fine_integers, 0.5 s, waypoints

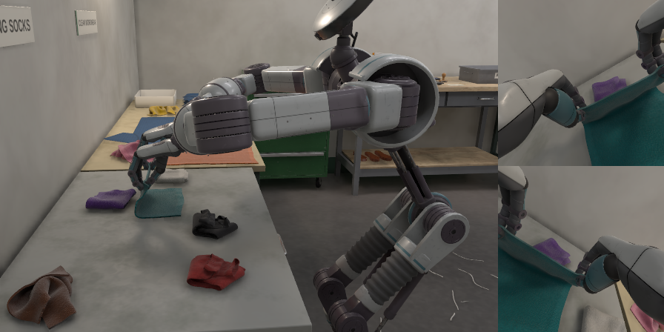R 734 -267 901, 27 0 -96, 96 0 27, 0, tips 22 52 152, 30 70 154, 6 68 153. L 736 -67 902, 28 -5 -96, -96 0 -28, 0, tips 20 -50 152, 30 -69 155, 6 -68 154. Base. Camera 586 1332 1394, -12 -95 -30, -99 12 1
73406,-26737,90071,20756,20751,2807,0,2191,5172,15167,2987,6972,15409,579,6818,15274,73573,-6699,90229,-20900,20946,-3497,0,2033,-5035,15211,2972,-6935,15501,564,-6756,15383,0,0,0

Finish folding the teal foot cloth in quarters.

68632,-26770,87187,19272,19292,5108,0,2273,6055,14861,2940,6117,15096,585,6809,15203,68691,-6666,87298,-19322,19558,-5589,0,2274,-6098,14842,2915,-5836,15096,591,-6474,15218,-2,4,0
